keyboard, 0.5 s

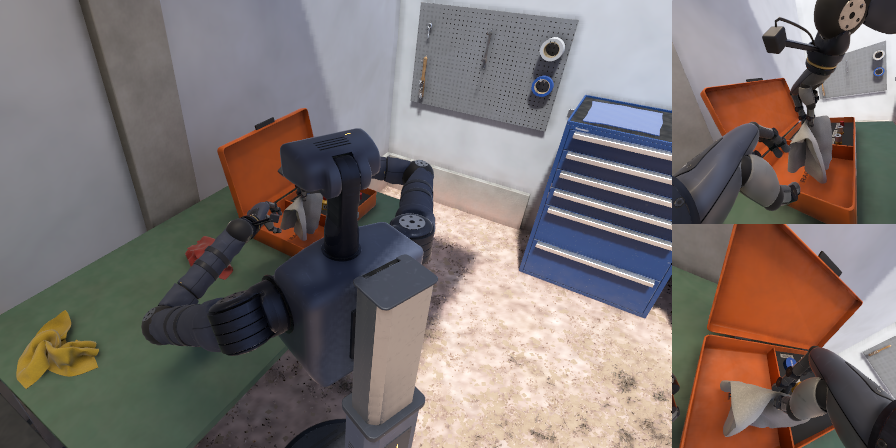R -112 810 1312, -3 100 7, -37 -7 93, 1, tips 12 33 125, 23 48 125, 7 52 125, -10 42 56, -22 42 51. L -183 827 1176, 42 77 48, 15 47 -87, 45, tips 15 -17 124, 24 -77 125, 6 -77 125, -10 -40 66, -21 -39 60. Base. Camera 1803, 0 58 82, 100 -1 0

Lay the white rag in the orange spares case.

R> s1 e6 x1 L> d10 r8 w24 q13 l11 x1
